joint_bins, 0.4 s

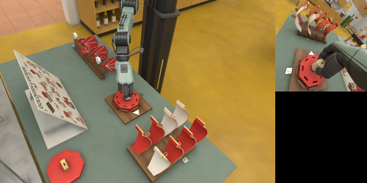R joints -64 -20 114 8 -57 -13, 198 335 858, 0 0 -100, 26 97 0, 29, tips 20 32 148, 31 80 149, 8 79 150, -13 51 67. Torso joints 787. Base. Camera 440 966 1584, -29 -62 -73, -93 37 6

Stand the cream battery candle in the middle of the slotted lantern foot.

129 128 126 128 129 127 30 128 128 128 128 128 128 128 128 128 128 128 128 128 128 128 128
